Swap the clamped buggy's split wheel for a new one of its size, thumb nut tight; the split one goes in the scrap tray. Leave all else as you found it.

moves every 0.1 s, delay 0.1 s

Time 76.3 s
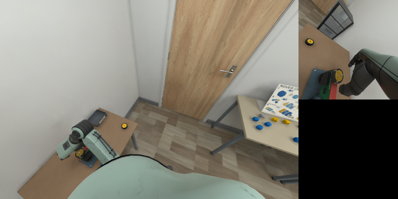C547 R385671295476594524424497436048t519510649i519602650m508553590r487548580e472668262 E474548

R499500498
R499500498
R499500499
hold
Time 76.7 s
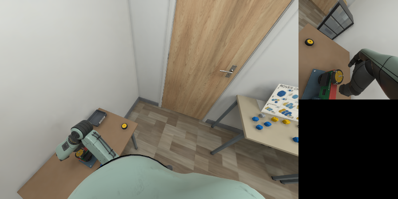C547 R385671294476594524424497435048t519510649i519602650m508553590r487548580e471668261 E474548

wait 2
E511501
E536504
E570509
E601513
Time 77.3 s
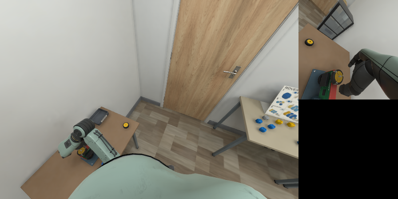C548 R388671300478594525421497439048t519510649i519602650m508553590r487548580e473668263 E477548

E623515
E630516
E622515
E600512
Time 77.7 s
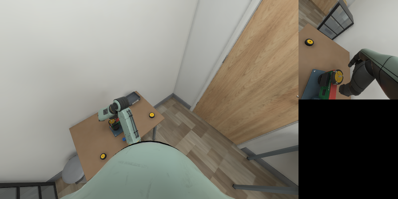C551 R433670344492594533401497483048t519510649i519602650m508553590r487548580e490667272 E505551

E565508
hold
hold
hold
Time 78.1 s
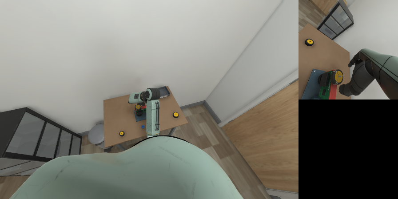C554 R475669361504594533402497518048t519510649i519602650m508553590r487548580e504666273 E525554

hold
hold
hold
R501507499t500502500
R503514498500499500500t500503500i500498500
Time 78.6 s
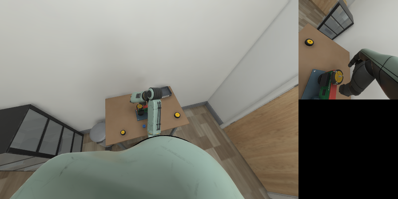C554 R477669361504594533402497519048t519510649i519602650m508553590r487548580e505666273 E526554

R503519499t501509500i501492500m500500498r500500498
R501520500t500503500i500498500m500500499r500500499
R500518500t500499500i500501500m500500501r500500501
R500513500m500500501r500500501
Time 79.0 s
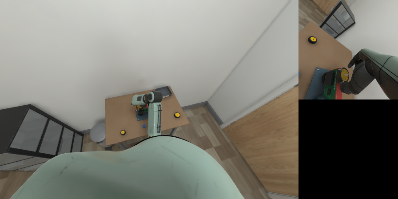C554 R478678361504594533402497518040t520516649i520597650m508553588r487548579e505668269 E526554

R500506500
hold
R500500499t500499500
Rt500504500i500497500
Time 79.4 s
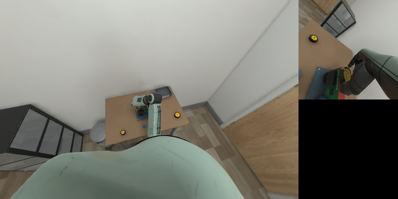C554 R478680361504594533402497518045t519513649i520600650m508553590r487548580e505668267 E526554

Rt500508500i500493500
Rt500511500i500490500
Rt500501500i500498500
Rt500505500i500495500m500500499r500500499
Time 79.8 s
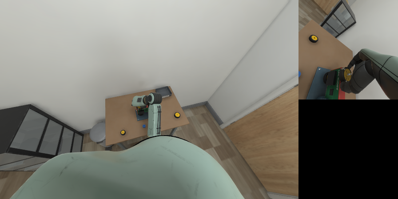C554 R478680361504594534402497518035t520519649i520594650m508553590r487548580e505668267 E526554

Rt500511499i501489499m500500496r500500496
Rt501518497i502482497
Rm500500496r500500496
Rt502519497i502481497m500500496r500500497
Rm500500496r500500497
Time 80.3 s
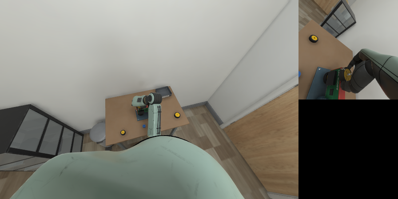C554 R478680361504594533402497518031t519522649i520591650m508553586r487548576e505668267 E526554

Rm500500496r500500497
Rm500500496r500501497
hold
R500495500m500500497r500501497
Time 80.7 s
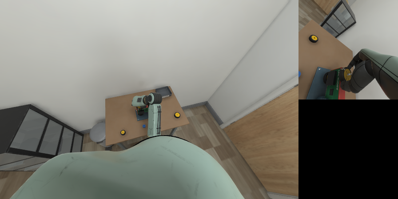C554 R478680361504594533402497518031t519522649i519591650m508553580r487549572e505668267 E526554

R500487500
R501481501m500501497r500501497
R501478501
R506479507
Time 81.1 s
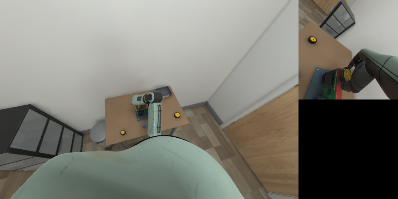C554 R478675361504594534402497518031t519522649i519591650m508553577r487550569e505667269 E526554

R515485517500501500500r500501499
R523491527500503500500
R529495535500504500500
R532498538500505500500
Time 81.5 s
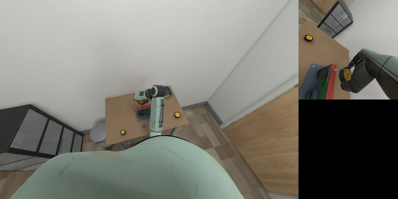C554 R484669368504594534402497521031t520522649i519591650m508554576r486551567e507665279 E526554

R532499538500506500500
R532501538500506500500
R532502539501506500500
R532504539501507499500
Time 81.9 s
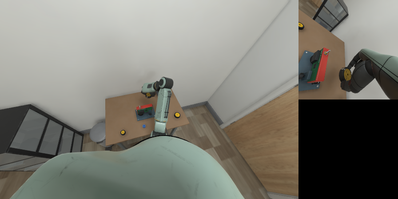C554 R498668385506594532404497528031t520522649i519591650m508554576r486551567e513659291 E526554

R533506538501507499500
R532507538501507500500
R532509538501507500500
R531512537501507499500
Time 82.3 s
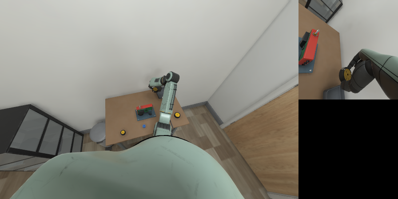C554 R512671402509595531407497538031t520522649i519591650m508554576r486551567e519652302 E526554

R531514536501506499500
R529517535501506499500
R527521533502506499500
R523526528502505500500
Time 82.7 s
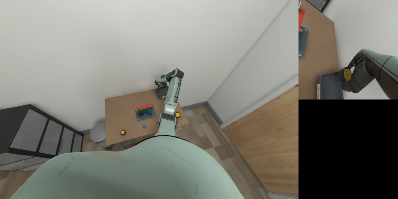C554 R526677419513595530411497546031t520522649i519591650m508554576r486551567e525642312 E526554

R518531522501504500500
R513533516501503499500
R506528508
R501520502
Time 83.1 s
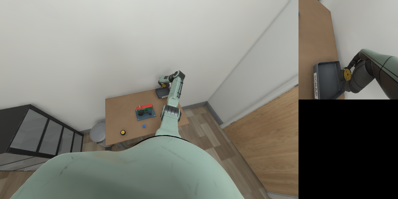C554 R534690429514595529414497552031t520522649i519591650m508554576r486551567e529633319 E526554

R499510500
R499503500501501500500
hold
hold
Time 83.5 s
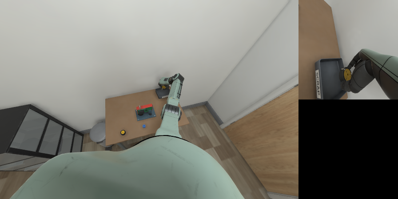C554 R535696430515594530415497552031t520522649i519591650m508554576r486551567e529633320 E526554

R505505498
R509511496
R508520497
R504526499
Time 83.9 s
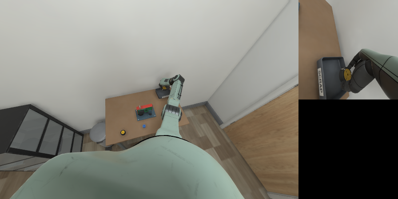C554 R537698429515594530415497553031t520522649i519591650m508554576r486551567e530633319 E526554

R502525499
R501519500
R500514500t500519496
R500508500t500514498i502486498
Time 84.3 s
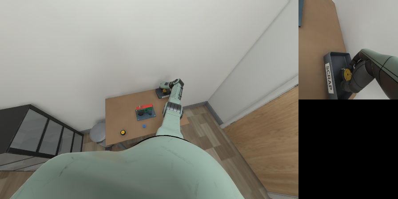C554 R538708429515594530415497553031t520522649i519591650m508554576r486551567e531629322 E526554

R500505499t500505499i501495499
Rt501500500i500501500
Rt501499500
hold
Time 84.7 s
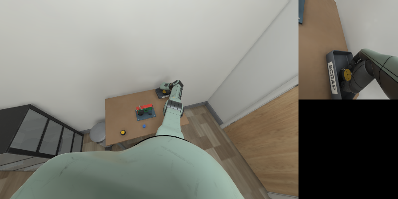C554 R538711429515594530415497553033t519521649i520592650m508554576r486551567e532628323 E526554

Rt500499500i500501500
Rt500497500i500503500
Rt500494500i500505500m500499504r500499504
Rt500496500i500503500m500499507r500498506
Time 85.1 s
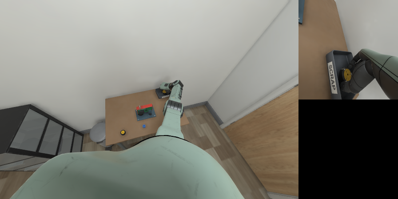C554 R538711429515594530415497553035t519520649i519593650m508554576r486551567e532628323 E526554

Ri500501500m500500507r500499506
Rm500500507r500499507
Rm500500507r500499506
Rt500501500r500499505
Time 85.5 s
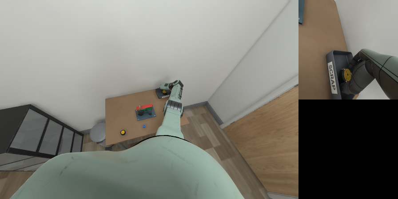C554 R538711429515594530415497553040t519515649i519597650m508553584r487550574e532628323 E526554

Rm500500503
Rr500500502
R500498500m500500501
R500489501
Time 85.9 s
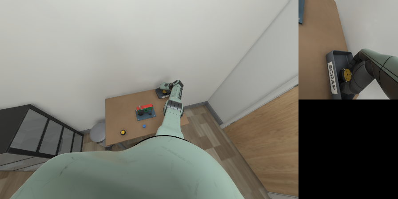C554 R538711429515594530415497553040t520516649i519597650m508553589r487549579e532628323 E526554

R500479500500499500500t500498500i500502500
R502475494t500494500i500505500
R505476488
R508481479t500496500
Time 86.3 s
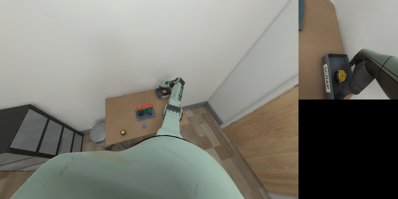C554 R538702427515594530414497552044t519513649i519600650m508553589r487549580e531633319 E526554

R511486471
R513490465500500500500
R516492459
R518494453
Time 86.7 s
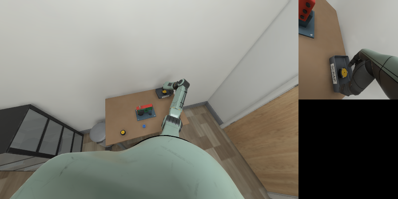C554 R543696414515594531415497552048t520510649i519601650m508553590r487549580e530645307 E526554

R519496450499501500500
R519498450
R519500450
R520501450
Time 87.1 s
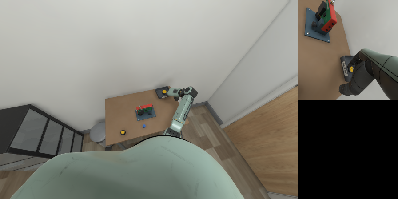C554 R551694395516594531415497553048t520510649i519601650m508553590r487549580e530656291 E526554

R520502449
R519504450499500500500
R517507454
R515509460
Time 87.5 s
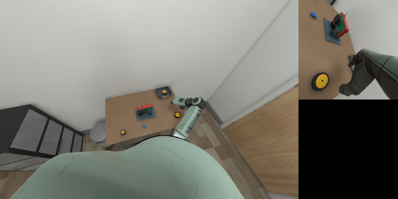C554 R560695370516594531415497553048t520510649i519601650m508553590r487549580e529662277 E526554

R511512474
R506515487
R502511495
hold
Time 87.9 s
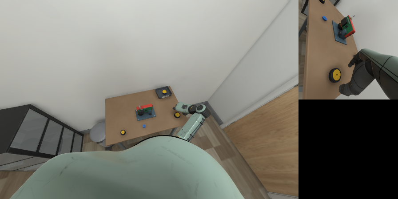C554 R564699361516594531415497553048t520510649i519601650m508553590r487549580e528665270 E526554

hold
hold
R498507498
R496515496
R496521497
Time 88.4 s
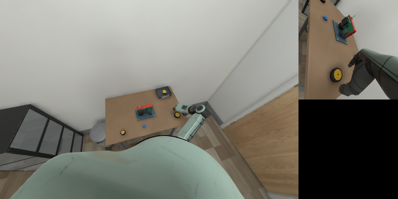C554 R564701360516594530415497553048t520510649i519601650m508553590r487549580e527665269 E526554

R498523498
R500520499
R500514500
R500507500
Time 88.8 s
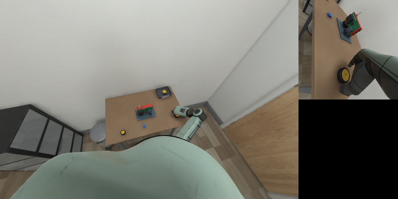C554 R563711359516594530415497553048t520510649i519601650m508553590r487549580e526666267 E526554

hold
hold
Rt500502500i500499500
Rt500506500i500496500
Rt500509500i500492500
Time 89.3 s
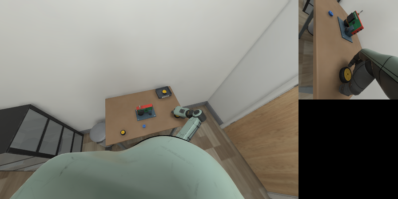C554 R563712359516594530415497553047t520511649i519601650m508553590r487549580e525666267 E526554

Rt500511500i500490500
Rt500510500i500490500
Rt500504499i501495499m500500499r500500499
Rt501510498i502489498m500500496r500500496
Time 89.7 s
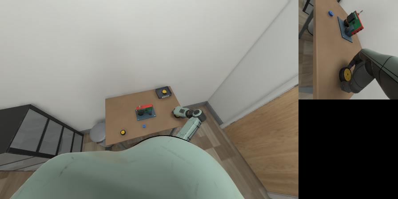C554 R563712359516594530415497553033t519521649i519592650m508553589r487549580e525666266 E526554

Rt501517497i502483497
Rt501519497i502483497m500500496r500500496
Rt501520497i502481497m500500496r500500497
Rm500500496r500500497
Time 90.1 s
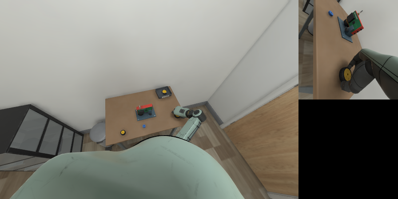C554 R563712359516594530415497553031t519522648i520590650m508553585r487549576e525666266 E526554

Rm500500496r500500497
Rm500500496r500501497
R500498500
R500489500t502519496m500500497r500501497
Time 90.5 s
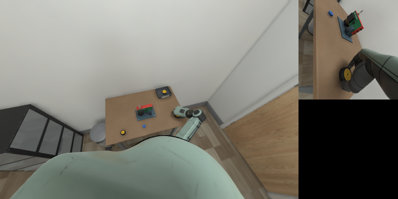C554 R563712359516594530415497553030t519522649i520590650m508553580r487549572e525666266 E526554

R499478500m500501497r500501497
R495466500500499500500
R490458501500497500500
R482455501500497500500r500501499
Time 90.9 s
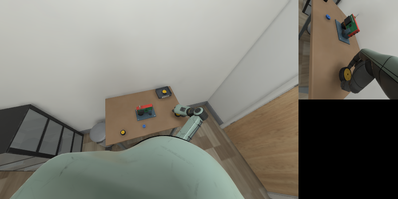C554 R562703359516594531415497552031t520523649i520591650m508554577r487550569e526666267 E526554

R474457501500497500500
R466462501500496501500
R461467501499495501500
R457472502499495501500
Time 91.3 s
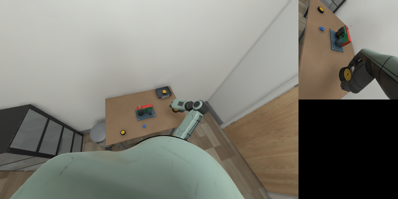C554 R551684359515594532412497548031t520523648i520591650m508554576r487551568e524665269 E526554

R455476503500495501500
R453480502500495501500
R451483502500495501500
R450486502500495501500
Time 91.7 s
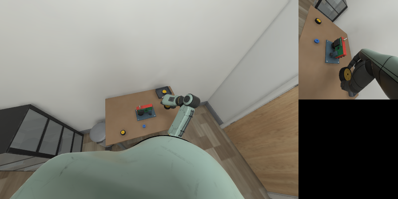C554 R532673360512594533409497541031t520523648i520591650m508554576r487551568e520666271 E526554

R449488502500495501500
R449491502500495501500
R449494502500495501500
R448496502500495501500
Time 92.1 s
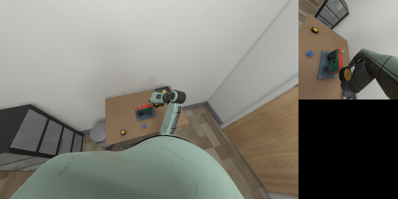C554 R509667360510594533406498535031t520523648i520591650m508554576r487551568e514666272 E526554

R449498503500496501500
R451502502500497501500
R456505502500497501500
R469509501
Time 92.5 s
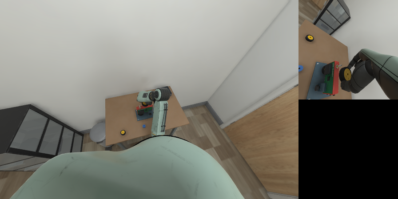C554 R487667361508594533404498529031t520523648i520591650m508554576r487551568e507667272 E526554

R483512501501499501500
R494509500
hold
R500500500
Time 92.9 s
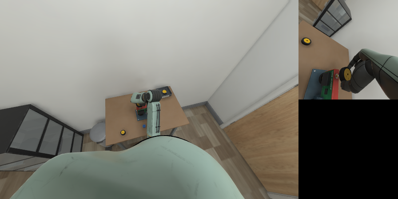C554 R478670361507594534404498528031t520523648i520591650m508554576r487551568e505667270 E526554

hold
hold
R500502500500499500500
R501504500
R501505500
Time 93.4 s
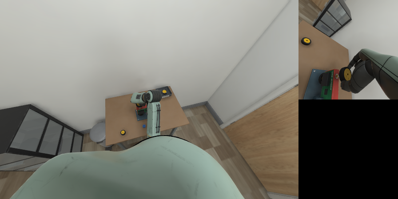C554 R478671361507594534404497527031t520523648i520591650m508554576r487551568e505667270 E526554

R500505500
R500505499
R500506499
R500506500
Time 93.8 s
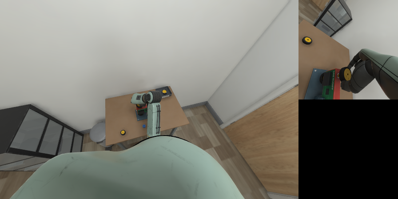C554 R478673361506594534404497527031t520523648i520591650m508554576r487551568e505668268 E526554

R500505501
R500505500
R500505500
R500506500
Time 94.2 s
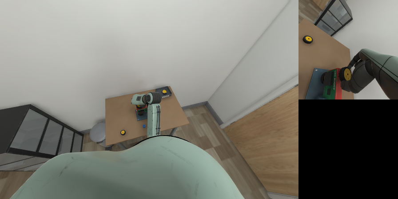C554 R478676361506594534404497527031t520523648i520591650m508554576r487551568e505668267 E526554

R500506500
R500505500
R500505500
R500505500
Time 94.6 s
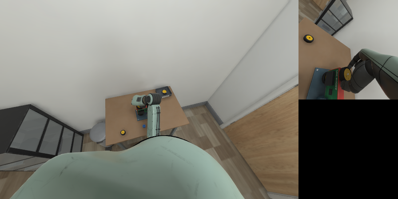C554 R478678361506594534404497527031t520523648i520591650m508554576r487551568e505668265 E526554

R500504500
R500504500
R500504500
hold
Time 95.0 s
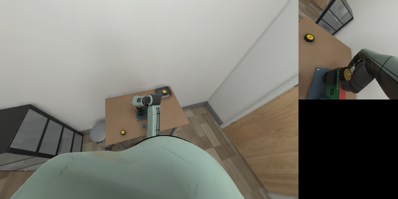C554 R478680361506594534404497527031t520523648i520591650m508554576r487551568e505669264 E526554

R500502500
hold
hold
R500500500
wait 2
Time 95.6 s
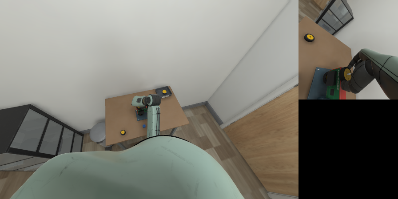C554 R478680361506594534404497527031t520523648i520591650m508554576r487551568e505669264 E526554

hold
R500500500
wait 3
Rt501513498i501486498
Rt500504500i500496500
Rt500499500i500501500
hold
Rt500499500i500501500
hold
Rt500497500i500503500
Rt500493500i500506500m500499504r500498504
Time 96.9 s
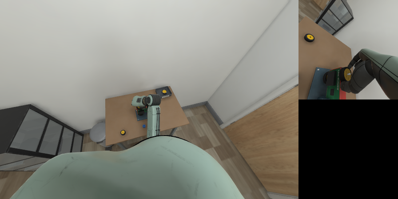C554 R478680361507594534404497527034t520520649i519593650m508554576r487551568e505669264 E526554

Rt500494500m500500507r500499506
Rt500497500i500502500m500500507r500499506
Rm500500507r500499507
Rm500499506r500499506
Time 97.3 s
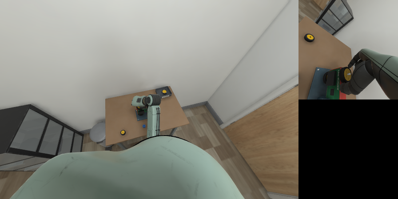C554 R478680361507594534404497527042t520514649i519598650m508553583r487550574e505669264 E526554

R500498500m500499505r500499505
R500493500
R500488500
R501484500
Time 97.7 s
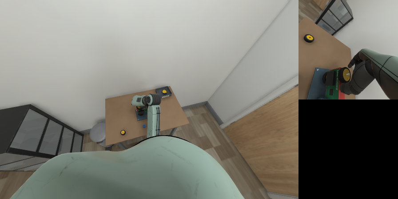C554 R478678361506594534404497527041t520515649i519598650m508552589r487549580e505668265 E526554

R501482500
R500482500
R500485500
R500492500
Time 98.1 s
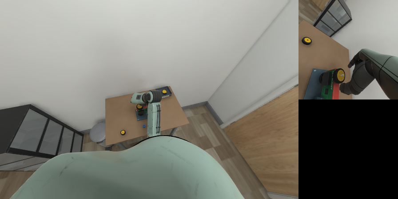C554 R478671361506594534404497527041t520515649i519598650m508552589r487549580e505668269 E526554

hold
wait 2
Rt500496501i501505501m499500507
Rt500488501i505514501m499504527
Rt500479500i507519501m498530551
